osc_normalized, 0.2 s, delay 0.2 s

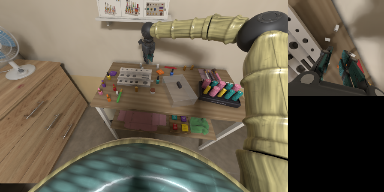R 869 111 132, 26 2 -96, 69 -70 18, 29. Camera 126 13 582, 63 11 -77, 18 -98 0

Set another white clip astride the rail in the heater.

[0.035, 0.110, -0.114, -0.015, 0.071, 0.022, 0.48]
